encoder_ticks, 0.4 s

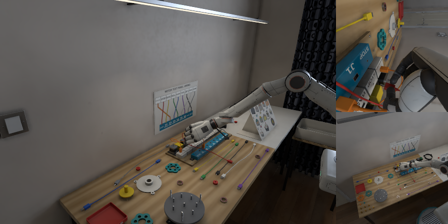R joints -4 53 82 -63 -39 -2, 882 166 88, 78 -4 -63, 8 100 4, 2, tips 25 49 155, 26 80 157, 10 65 88, -14 61 79, -31 60 72. Torso joints 536. Base. Camera 292 1164 717, 56 -75 -35, -80 -60 1
2005,2651,2980,1332,1610,2022,2,25,49,155,26,80,157,10,65,88,-14,61,79,-31,60,72,536,0,0,2048

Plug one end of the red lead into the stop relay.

1990,2670,2991,1441,1632,1845,0,25,56,152,27,72,153,10,65,88,-15,61,80,-31,60,72,536,0,0,2048
